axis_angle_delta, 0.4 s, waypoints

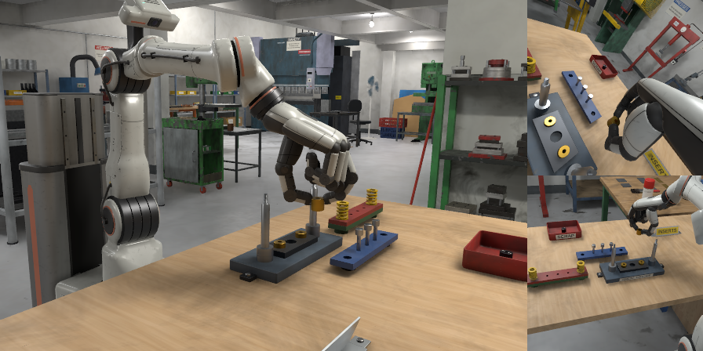R 588 -53 995, 7 2 -100, 91 40 7, 6, tips 24 46 155, 25 84 156, 9 62 90, -14 59 80, -31 59 73. Base. Camera 905 -801 1202, -49 85 -19, 86 50 1

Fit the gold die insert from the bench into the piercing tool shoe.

position: -7.6 5.2 -1.7; rotation: 0.02 0.17 -0.98 3.5; gripper: 0.0; thumb: 0.4 3.0 -1.5; index: 0.6 -2.8 -1.7; middle: 0.0 0.1 -0.1; ring: 0.0 0.1 -0.1; little: 0.1 0.0 0.0
base: 0.0 0.0 0.0
